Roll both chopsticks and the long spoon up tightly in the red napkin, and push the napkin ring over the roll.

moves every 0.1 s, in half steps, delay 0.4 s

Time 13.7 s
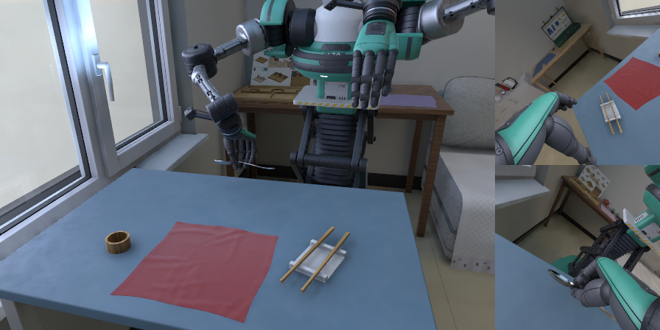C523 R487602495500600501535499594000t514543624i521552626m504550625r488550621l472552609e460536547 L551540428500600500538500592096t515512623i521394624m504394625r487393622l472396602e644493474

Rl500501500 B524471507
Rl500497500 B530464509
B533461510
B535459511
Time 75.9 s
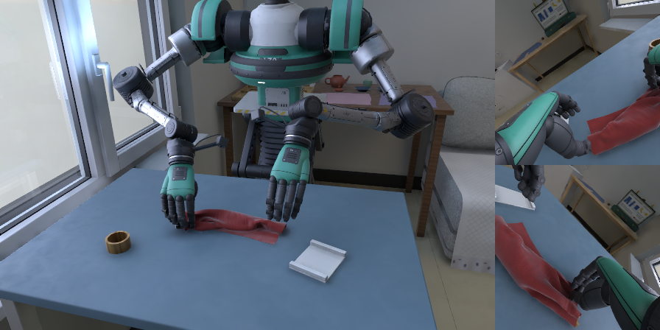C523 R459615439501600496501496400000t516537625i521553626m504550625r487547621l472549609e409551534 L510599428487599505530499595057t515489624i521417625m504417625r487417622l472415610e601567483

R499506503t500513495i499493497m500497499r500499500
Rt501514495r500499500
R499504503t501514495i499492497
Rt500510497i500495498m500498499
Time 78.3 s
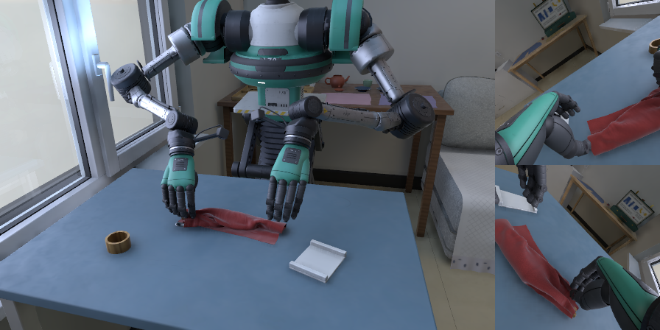C523 R459611443500600496501496400000t515540624i521552625m504549625r488546621l472549609e407549537 L510599428487599505530499595057t515489624i521417625m504417625r487417622l472415610e601567483

Rt501516494i499490496m501495498
Rt502517493i499489496
Rt502518493r500499499
Rt502519492i499488495m500494497
R501500504500502500500t502520492
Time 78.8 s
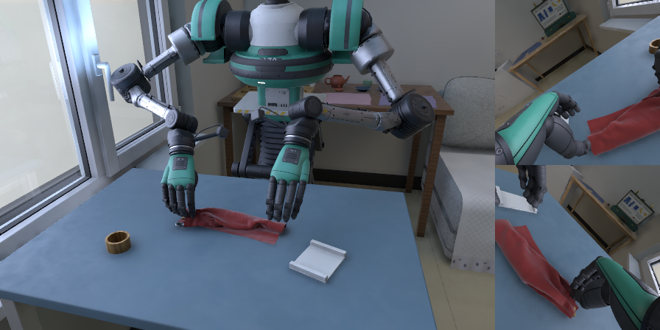C523 R459611443500600496501496400000t515540624i521552626m504549625r488545621l472549609e407549537 L510599428487599505530499595057t515489624i521417625m504417625r487417622l472415610e601567483

R503496514498508501500
R507492523499516503500
R508494527501518502500
R508498527503518501500
R505504526506518500500
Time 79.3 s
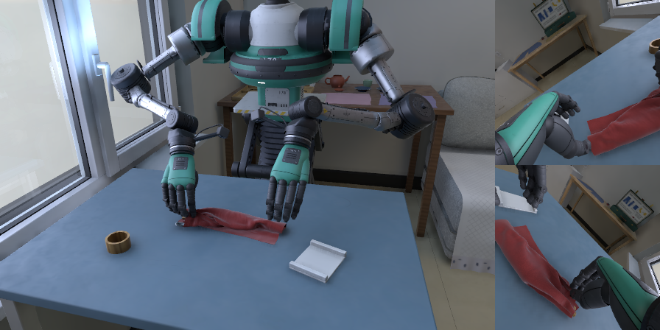C523 R460611445500600496498496400000t516541624i522552626m504549625r488544620l472549609e407549537 L510599428487599505530499595057t515489624i521417625m504417625r487417622l472415610e601567483

R506506521507516497500
R505506513506510498500
hold
hold
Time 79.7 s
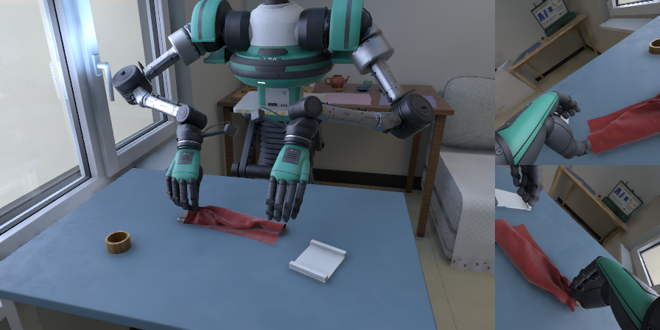C523 R461610450499600498485498401000t516541624i522552626m504549625r488544620l472549609e407551539 L510599428487599505530499595057t515489624i521417625m504417625r487417622l472415610e601567483

hold
hold
hold
hold
hold
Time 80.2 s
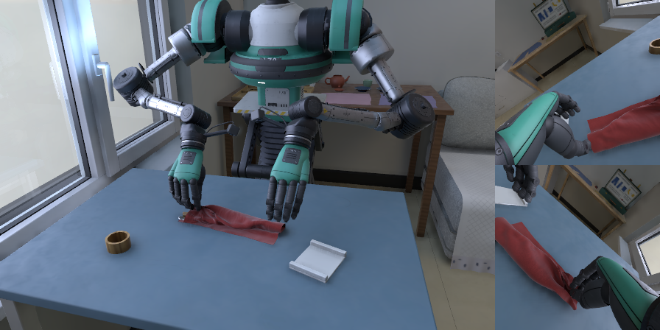C523 R462611452500600500480500402000t516541624i522552626m504549625r488544620l472549609e408552539 L510599428487599505530499595057t515489624i521417625m504417625r487417622l472415610e601567483

R500500511500506500500
R501502521500512500500
R503502518500510500500
R499500509500506500500
R495498498
R492496490
R492496484502502499500
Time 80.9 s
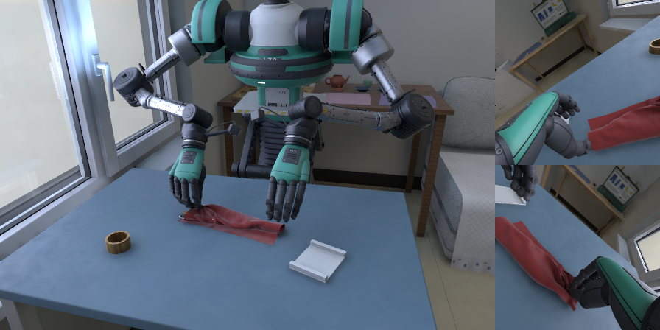C523 R462611455500600500475500403000t516541624i522552626m504549625r488544620l472549609e408553540 L510599428487599505530499595057t515489624i521417625m504417625r487417622l472415610e601567483

R491498482506504498500
R491504482508504499500
R492506484510504498500e505496479
R494504489
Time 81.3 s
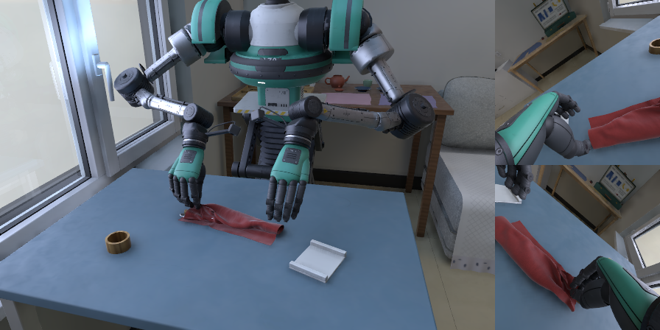C523 R461611454500600500473500404000t516541624i522552626m504549625r488544620l472549609e408553539 L510599428487599505530499595057t515489624i521417625m504417625r487417622l472415610e601567483

R499502496502502499500
hold
hold
R501496508
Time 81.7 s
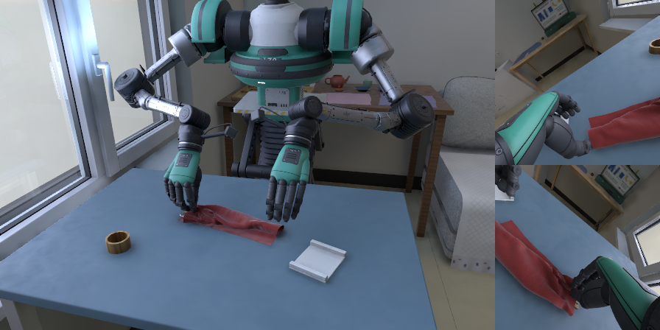C523 R459612451501600507470507405000t516541624i522552626m504549625r488544620l472549609e409552536 L510599428487599505530499595057t515489624i521417625m504417625r487417622l472415610e601567483

R503494518
R503496520496502501500
R503502520494506502500
R503506520493510503500
